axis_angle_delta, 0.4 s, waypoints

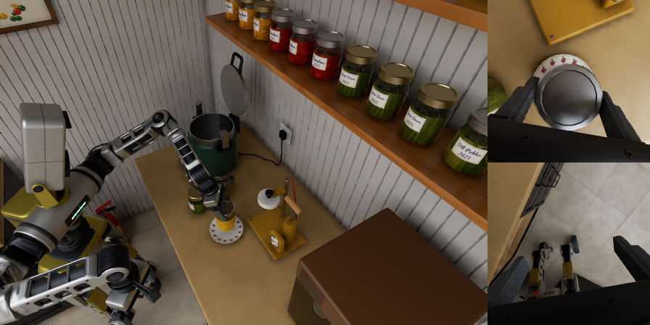R 477 -222 1212, 0 0 -100, 0 -100 0, 110. L 564 216 1060, 37 6 -93, 16 -99 0, 75. Camera 825 -435 2014, -19 68 -71, 97 26 -1

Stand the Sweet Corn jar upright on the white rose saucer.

right position: -0.1 0.0 0.0
left position: -0.2 0.0 -0.7; rotation: -0.06 -0.97 0.24 0.2; gripper: 6.5
